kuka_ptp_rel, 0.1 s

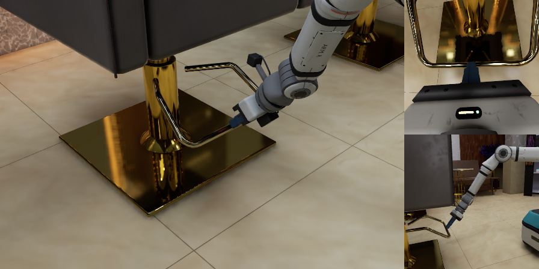R joints 29 79 68 98 24 58, 765 -285 204, 68 9 -73, 7 -100 -6, 0. Torso joints 44. Camera 93 382 791, 64 -54 -55, -65 -76 -3

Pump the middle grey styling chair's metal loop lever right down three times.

PTP_REL {A1 -0.07, A2 1.37, A3 -1.65, A4 -0.66, A5 -0.07, A6 0.78}
GRIP(0.4)
